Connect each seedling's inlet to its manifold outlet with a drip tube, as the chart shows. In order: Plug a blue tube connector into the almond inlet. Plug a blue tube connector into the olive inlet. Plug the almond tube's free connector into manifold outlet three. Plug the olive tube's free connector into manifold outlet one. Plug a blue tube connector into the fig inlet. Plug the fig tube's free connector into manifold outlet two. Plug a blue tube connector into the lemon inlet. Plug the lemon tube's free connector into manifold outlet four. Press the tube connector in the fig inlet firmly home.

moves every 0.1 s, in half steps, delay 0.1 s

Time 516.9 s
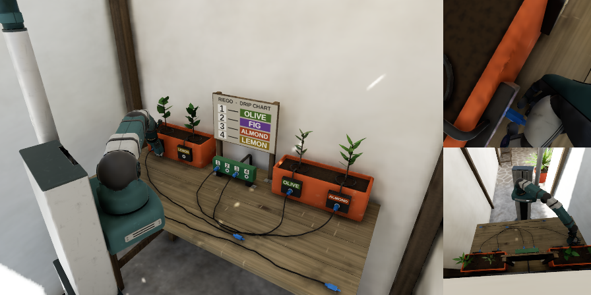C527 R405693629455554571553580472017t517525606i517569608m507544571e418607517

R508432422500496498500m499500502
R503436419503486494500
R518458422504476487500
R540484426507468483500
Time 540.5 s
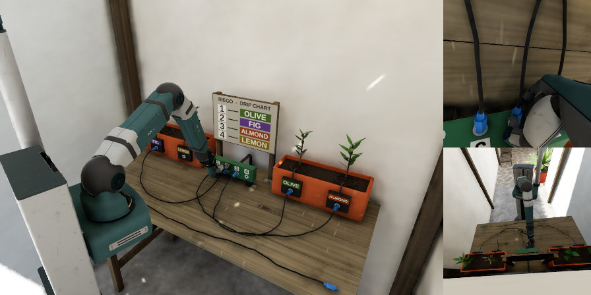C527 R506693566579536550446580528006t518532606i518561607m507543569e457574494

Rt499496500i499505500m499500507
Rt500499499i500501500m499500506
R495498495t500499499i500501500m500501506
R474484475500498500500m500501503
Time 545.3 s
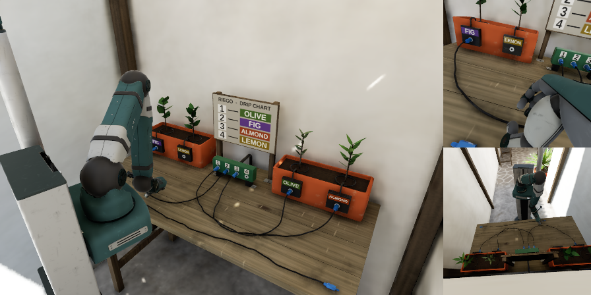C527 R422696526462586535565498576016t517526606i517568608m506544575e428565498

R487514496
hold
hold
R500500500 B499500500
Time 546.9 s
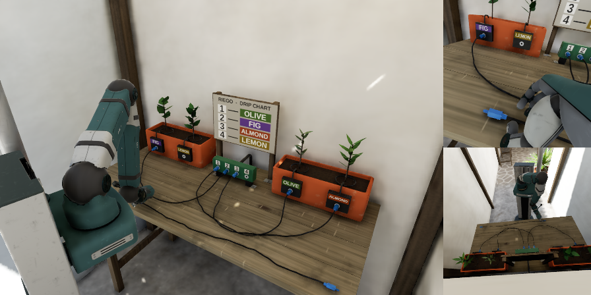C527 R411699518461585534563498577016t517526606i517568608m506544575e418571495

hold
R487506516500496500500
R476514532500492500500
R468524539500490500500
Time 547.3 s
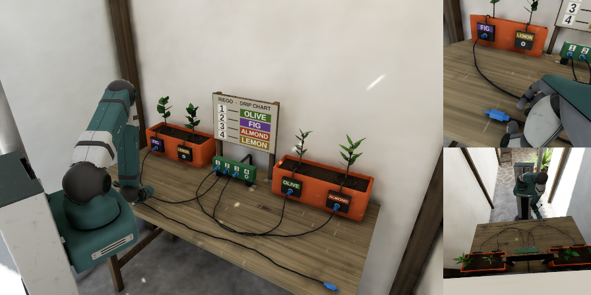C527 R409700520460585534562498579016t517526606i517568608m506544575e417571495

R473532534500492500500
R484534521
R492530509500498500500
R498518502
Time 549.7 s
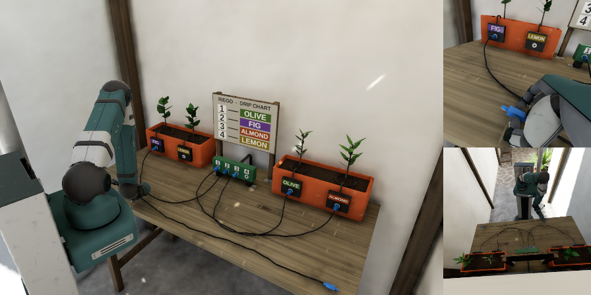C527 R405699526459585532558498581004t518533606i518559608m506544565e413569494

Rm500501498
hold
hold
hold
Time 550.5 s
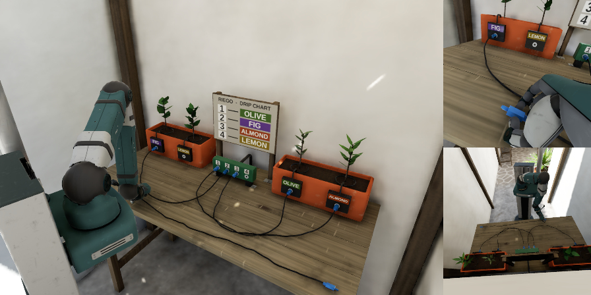C527 R405704526459585532558498581005t518533606i518559608m506545563e413572496

R500524498t500501500i500499500
Rt500499500i500501500
Rt500496501i500503499
Rt500494501i500505499
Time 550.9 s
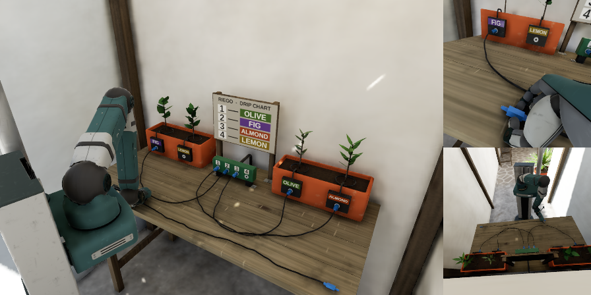C527 R405708526459585532558498581007t518532607i518561608m506545563e413578498

Rt499491501i499509499m500499505
Rt499492501i499506500m500500506
Rt499493500m500500506
Rt499496499m500500506
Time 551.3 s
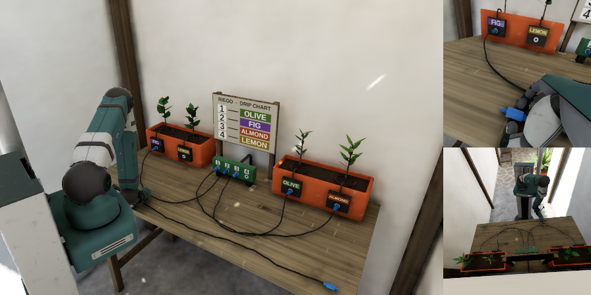C527 R405708526459585532558498581018t518524607i517568608m506545569e413578498

R500500500m500499505
R500498500m500499504
Rt499501500
Rt500504500m500500502
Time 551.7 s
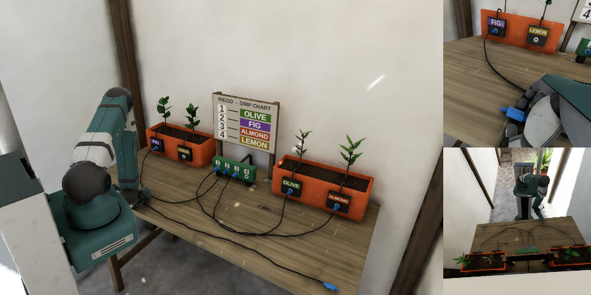C527 R405708526459585532558498581020t517521606i517568608m506544573e413578498

hold
hold
Rm500500501
hold
hold
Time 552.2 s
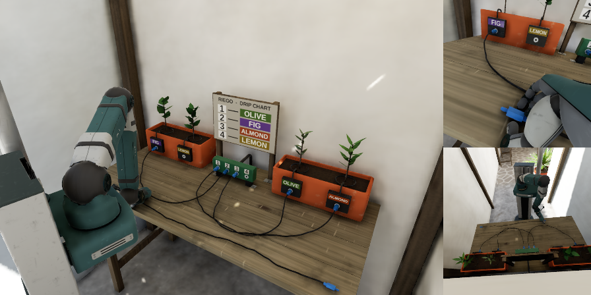C527 R405708526459585532558498581016t517525606i517568608m506543575e413578498

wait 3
R502500502
Rt501504500i501495500
R502500502
Rt501504500i501495500m500500499
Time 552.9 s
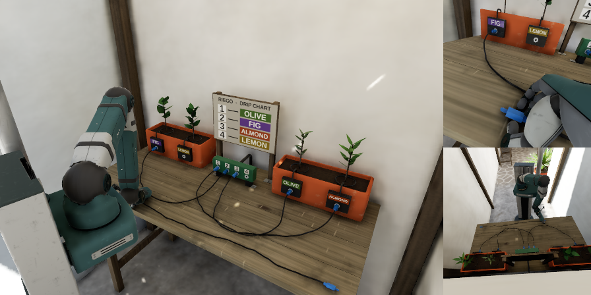C527 R405708526459585532558498581013t517527606i518566608m506543575e413578498

Rt500503500i500495500
Ri500495500
Rt500502500i500495500
Rt500503500i501495500m500500501
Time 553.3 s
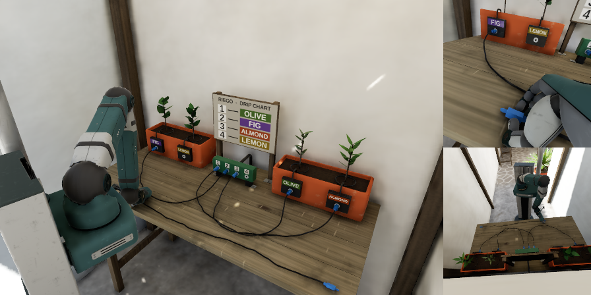C527 R405708526459585532558498581007t517531606i518560608m506543574e413578498

Rt500499500i500499500
Rt500502499i500497498m500500499
Rt500502498m500500497
R500500500t501504498i501496498
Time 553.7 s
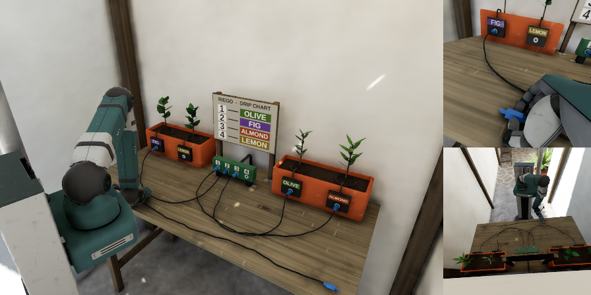C527 R405708526459585532558498581005t518531606i518559608m506543573e413578498

R500494500m500500497
R500486500t500503499
R500474500i501495498m500500498
R500466500t500503499m500501498
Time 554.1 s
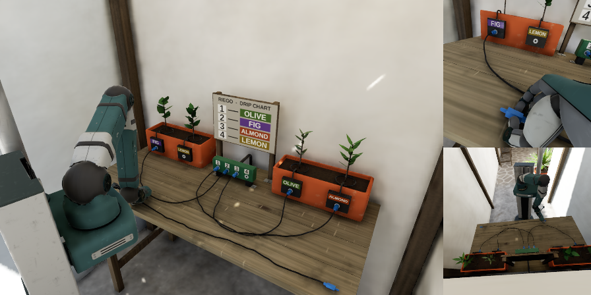C527 R405705527459585532558498581004t518533606i519559608m506543570e413575497

R500458500498500502500t500504498i501494497m500500497
R500458500m500500497
R500470500500500500500i501495498m500500497
Rm500500497
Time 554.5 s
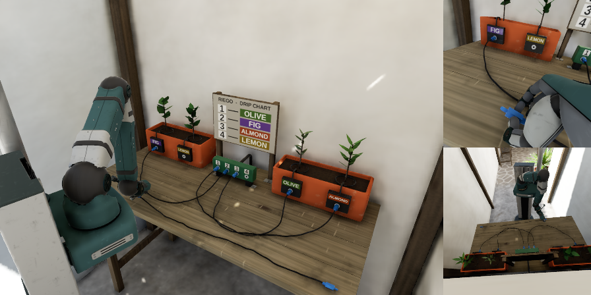C527 R405698526459585531558499581004t518533607i519558608m506544567e413568494

hold
Rm500501498
R502494502500502502500t500505498i501493497
R509470518494510509500t500508496i501490495
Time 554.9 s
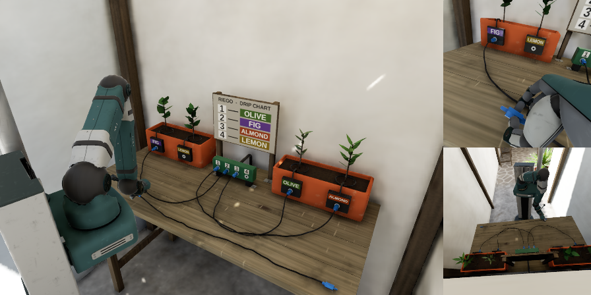C527 R405697527459585531558498581004t518533606i519558608m506544564e413567493

R520446534491520517500t500509495i501490494
R526436545488528522500t500511494i502488493
R530446548485530524500
R529458552485530524500t501512494i503487493
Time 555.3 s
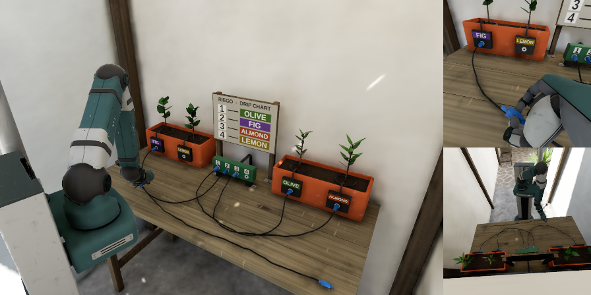C527 R409686535452581533571514569003t518533607i518558608m506545564e415554484

R531470552486530522500
R531480552486532522500t501513493i503486492
R531488552486532522500i503486491m500500501
R533494553488532522500t501514492
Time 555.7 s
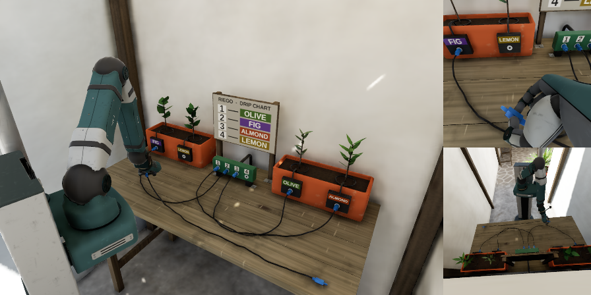C527 R414681546447577536580532550003t518533607i518558609m506545564e417550481

R533498553488534520500t501515492i503485490m500500502
R533500551486534520500
R531500552486534520500t501516491i503484489
R531500552487534518500
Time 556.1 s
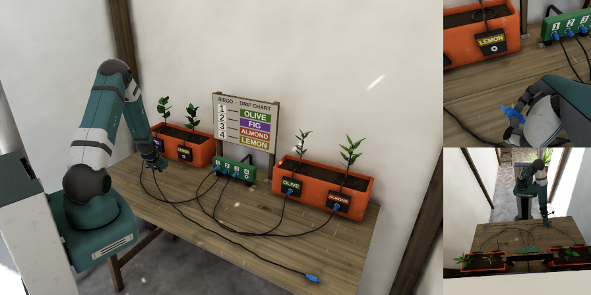C527 R420681556445573541584546529003t518533607i519558609m506545565e419552482

R531500552487534518500
R531500552487534518500t501517490i503483488
R531500552487536516500
R531500554487536516500t502518489i504482487m500500499
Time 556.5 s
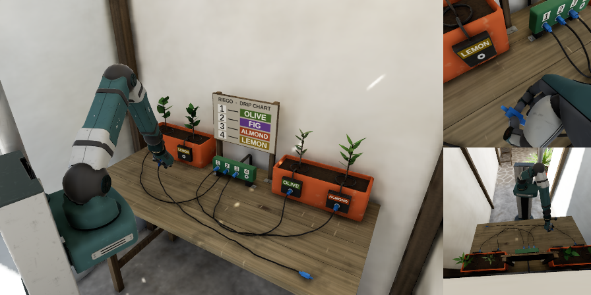C527 R426681568447570549580560500003t518533607i519558609m506545566e421558487

R531500554487536516500
R532504557487536514500t502519488i504481486
R534510559487536514500
R538526568488534512500
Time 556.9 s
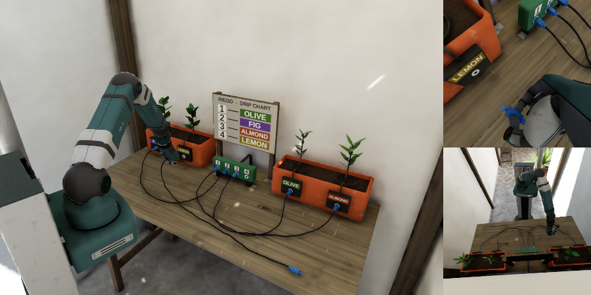C527 R433682580454570555570567475003t518533607i518558609m506545565e424567492

R542542573488530508500t502520488i505479485m500500499
R539550564493520505500
R530546546498512502500t502521487i505479484
R518528524
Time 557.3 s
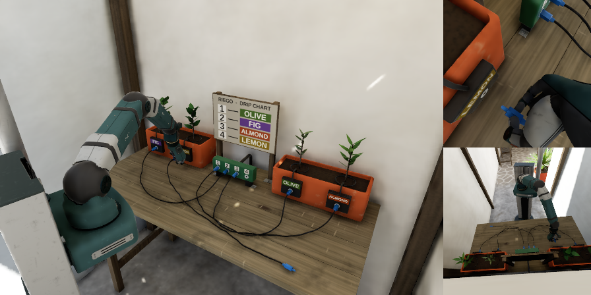C527 R440691593459571557562568460003t518533607i518558609m506545564e427587499

R506510509
Ri505479485m500500499
Rt501517491i504483488m500501498
Rt500512493i503486491m500501497
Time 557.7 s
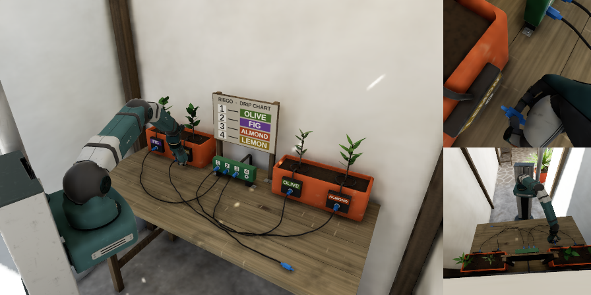C527 R441692594459571558561568460003t518533607i518558609m506545563e427589500

Rt500510495i502488493m500501498
Rm500499500
Rm500500501
hold
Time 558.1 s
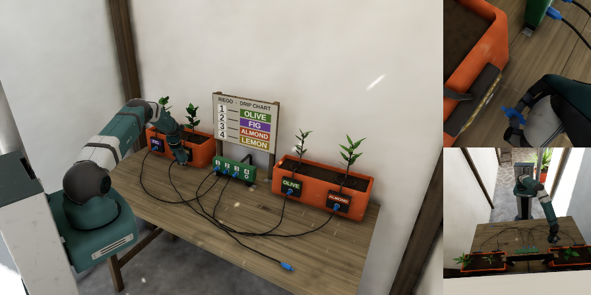C527 R441692594459571558562568460003t518533607i518558609m507545562e427589500

R500500500500500500500
R504502503
R513506517500496498500
R521510528503492496500
R516510521
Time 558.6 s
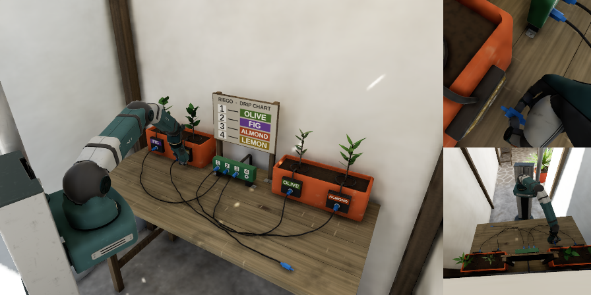C527 R443693597459571557563568461004t518533607i518558609m506546562e428591500

hold
R500498500500500500500
hold
hold
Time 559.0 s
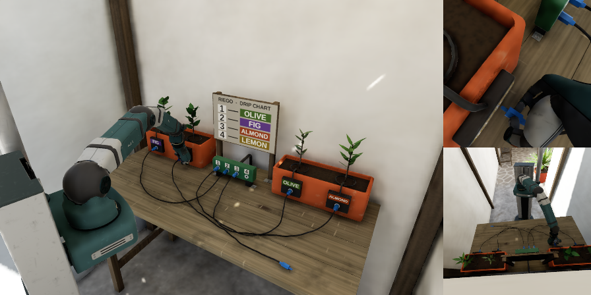C527 R444694598458571557564567463004t518533607i518558609m506546562e429596501

hold
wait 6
R502500500
R502500502
R502500502i503488492
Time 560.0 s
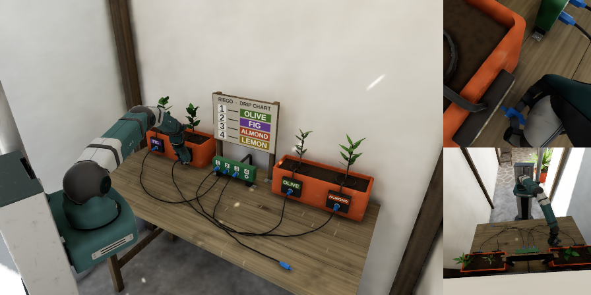C527 R444694599458571557564567463004t518533607i518558609m506546562e429596501

R502500502
R504500503
R503500505
R503500505
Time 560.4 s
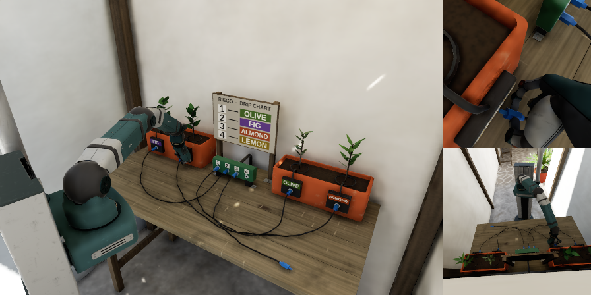C527 R444694599458571557564567463003t516533607i527555608m506546562e429597501

R503498505t504511494
R503498505
R503498505t505513493i494489493
Rt506515491i494488491
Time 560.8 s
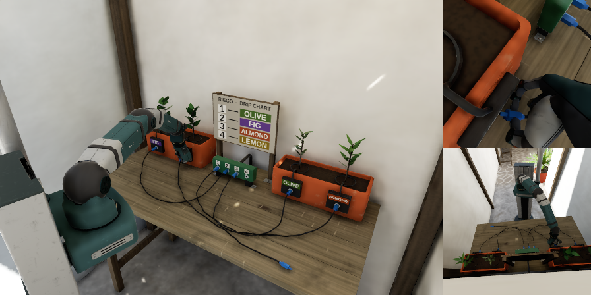C527 R445694600458571557564567463002t515533608i527555607m506546562e429599501

Rt507517489i496485489
Rt508519488i501482488
Rt508521486i502481486
Rt508523484i504479484
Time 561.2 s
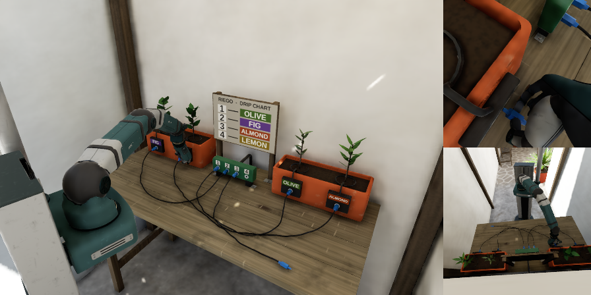C527 R445694600458571557564567463003t515533607i519557609m506546562e429599501

Rt507523485
Ri505479485
R496502497
R492500488
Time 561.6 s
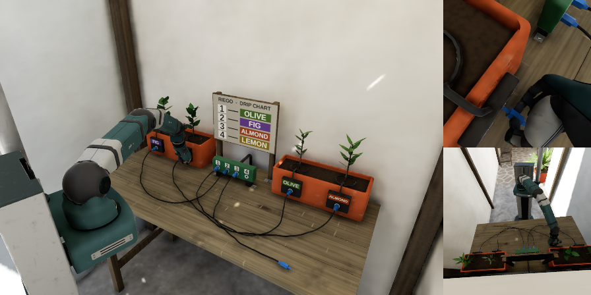C527 R445694600458571557564567463003t516533607i518557609m506546562e429599501

R492502488
Rt504520488i504483488
Rt503516490i503486491m500500499
Rt502512493i502490494
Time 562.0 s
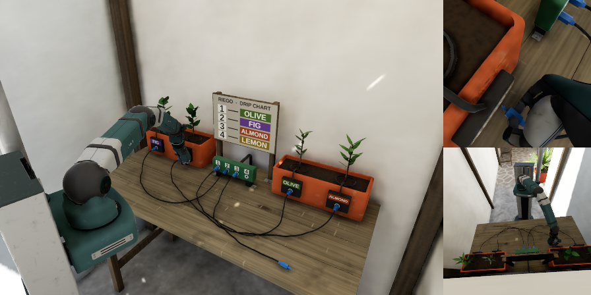C527 R444694598458571557564567463004t519533608i518557608m506546562e429596501

hold
Rm500500501
hold
hold
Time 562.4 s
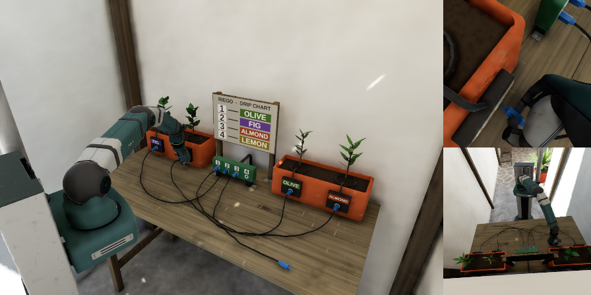C527 R444694598458571557564567463004t520533607i518557608m506546562e429596501

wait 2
R500498502
R499498504
R499498504
R501498504
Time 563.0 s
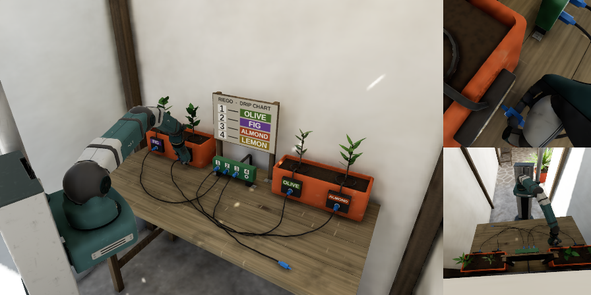C527 R444694599458571557564567463004t520533607i518557608m506546562e428596501

hold
R504500503
R504500503
R503500505
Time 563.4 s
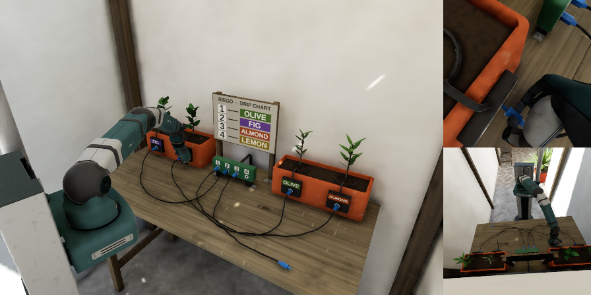C527 R444694600458571557564567463004t520533607i518557608m506546562e429598501

R503500505
R505498507
Rt501514492i503488493
Rt501516491i503486491
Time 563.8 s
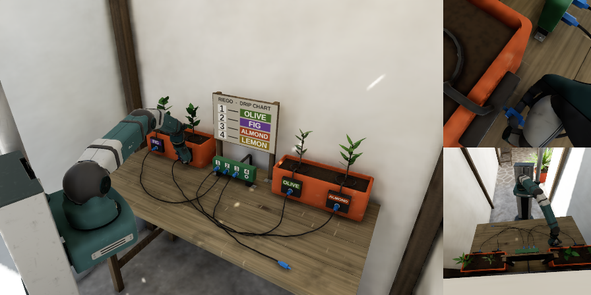C527 R445694600458571556564567463004t520533607i519557609m506546562e429599501

Rt501518489i503483489
Rt501519488i500480485
Rt503521487i504478484
Rt503522486i505478484
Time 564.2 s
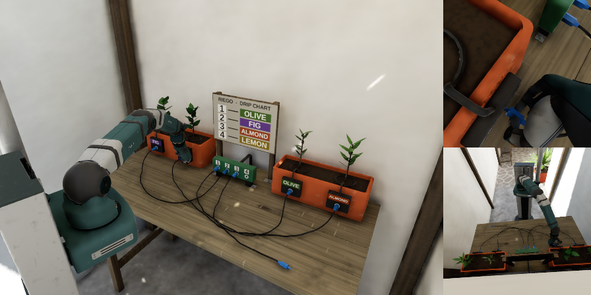C527 R445694601458571557564567463003t518534607i518558609m506546562e429599501

hold
R504500503504496499500
R507500505505492497500
R508498510
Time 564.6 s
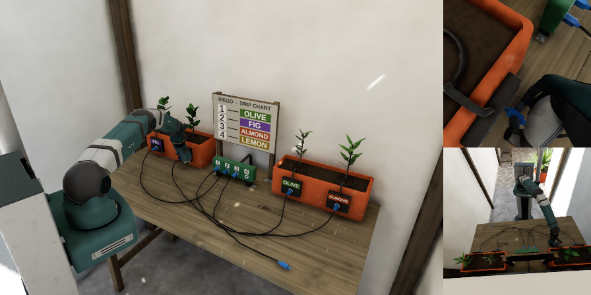C527 R445694601458571557565567465003t518534607i518558609m506546562e429599501

R508498514
R508496514
R508494514
R507494516
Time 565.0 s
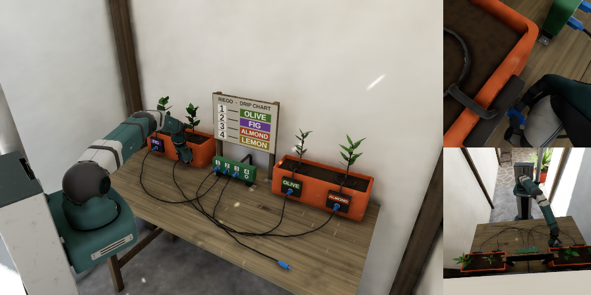C527 R446694602457571556566567466003t517534607i518558609m506546562e429602501

R506496513
R502496511
R504498513
hold
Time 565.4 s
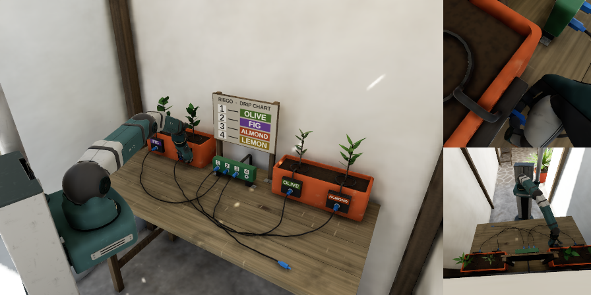C527 R446694602457571556566567466003t517534607i518558609m506546562e430603501

R506500511
R508498512
R506498509
R503498507
R500498502
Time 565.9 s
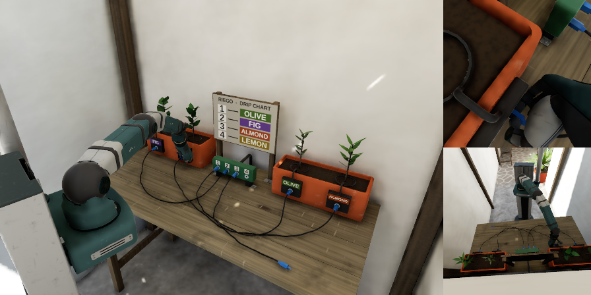C527 R446694602457571556566567466003t517534607i518558609m506546562e430603501

R498500500
R498500498
R498500498
hold
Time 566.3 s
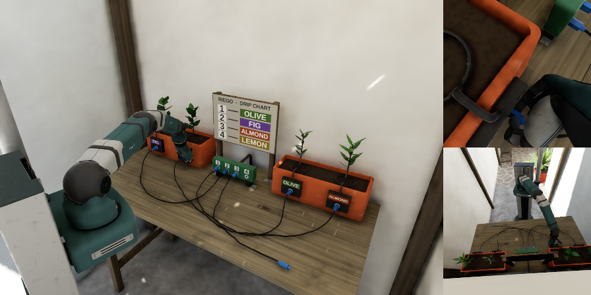C527 R446694602457571557566567466003t518534607i518558609m506546562e430601501

hold
Rt501514492i503486491
Rt500503499i500497499
Rt500498500i500502500
Rt500496500i500504500
Rt499492499i499510499m500499502
Rt499489499i499512498m500498506
Rt499495500i499508499m500498507
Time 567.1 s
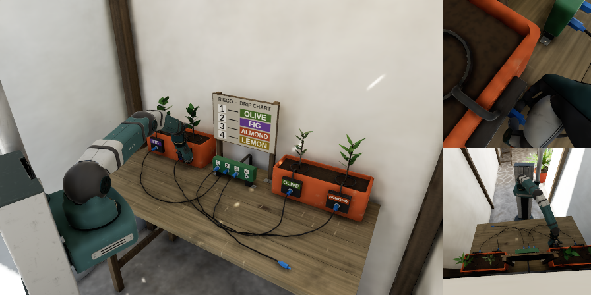C527 R446694602457571557566567466012t517528607i518564609m506545563e429601501

Rt500499500i500502499m500499508
R506488491m500500506
R516464470500504500500m500500504
R520436449i500499500m500500502
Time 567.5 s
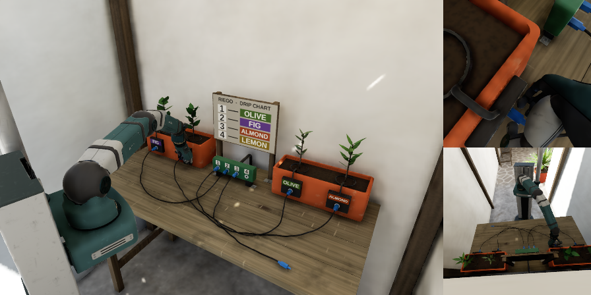C527 R446694602457571556566567466016t517525607i517569607m506543572e430600501

R507424430502498498500m500500501
R501432419503488494500
R521458410504478489500
R546484407505470485500
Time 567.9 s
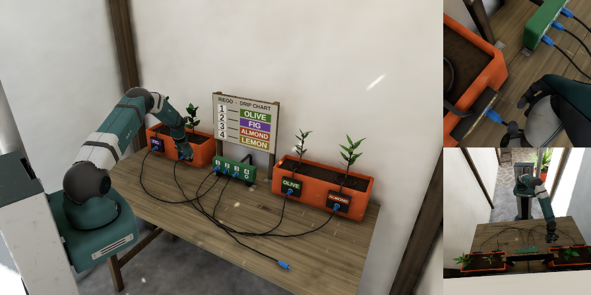C527 R448680589458570557568567469016t517526606i517568607m506543574e430575494

R559498409506466481500
R561502412504466478500
R563502412504466476500
R563502410502466476500
